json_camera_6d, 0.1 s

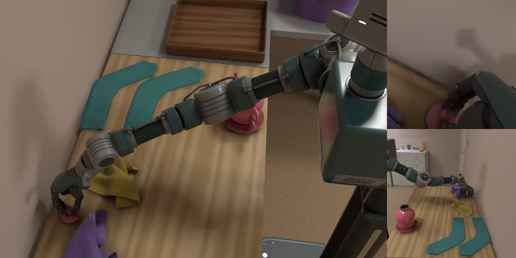R -345 220 1247, -3 84 54, -100 -7 6, 12, tips 16 30 124, 24 58 125, 6 57 125, -10 40 60, -21 40 54. Base. Camera 1135, 0 -64 -77
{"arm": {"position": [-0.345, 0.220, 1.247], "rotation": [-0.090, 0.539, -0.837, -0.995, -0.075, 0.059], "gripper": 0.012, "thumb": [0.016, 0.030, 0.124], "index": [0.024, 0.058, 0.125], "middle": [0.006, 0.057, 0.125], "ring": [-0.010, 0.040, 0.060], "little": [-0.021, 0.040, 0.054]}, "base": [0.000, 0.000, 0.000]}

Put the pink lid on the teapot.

{"arm": {"position": [-0.345, 0.220, 1.248], "rotation": [-0.090, 0.539, -0.837, -0.995, -0.074, 0.060], "gripper": 0.000, "thumb": [0.016, 0.041, 0.121], "index": [0.023, 0.054, 0.124], "middle": [0.006, 0.052, 0.123], "ring": [-0.010, 0.041, 0.057], "little": [-0.021, 0.041, 0.052]}, "base": [0.000, 0.000, 0.000]}
